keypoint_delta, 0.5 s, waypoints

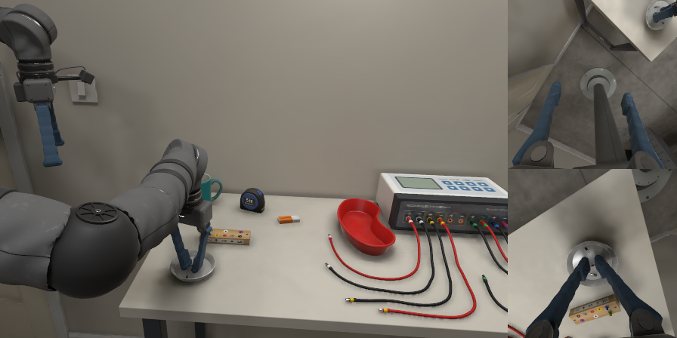R -131 509 641, 1 100 0, -93 1 36, 11. L -443 272 729, 0 100 0, 43 0 -90, 124. Camera 1347, 1 39 92, 100 -2 0

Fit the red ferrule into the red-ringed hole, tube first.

R499503500504500498496500501 L500500500
